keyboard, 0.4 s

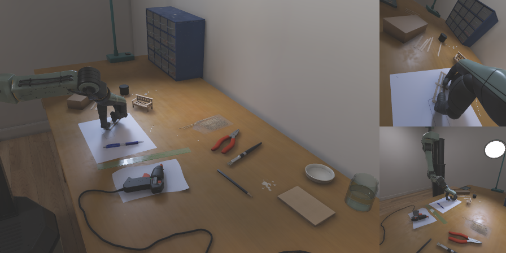R -291 622 1107, 0 100 0, 36 0 93, 12, tips 22 34 129, 24 78 131, 8 52 89, -13 48 79. Camera 626, 1 49 87, 100 -2 0

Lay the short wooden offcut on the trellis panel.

> a12 r42 s11 i2 e3 l4
